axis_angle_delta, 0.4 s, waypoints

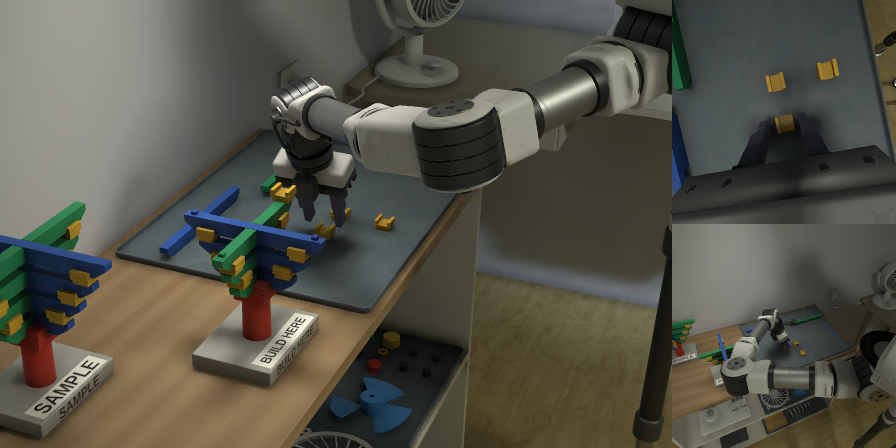R 671 -150 42, -15 -34 -93, -92 39 0, 40. Base. Camera 647 1374 814, 0 -89 -46, -100 -1 1

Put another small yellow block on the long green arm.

position: 0.0 0.0 -2.1
base: 0.0 0.0 0.0
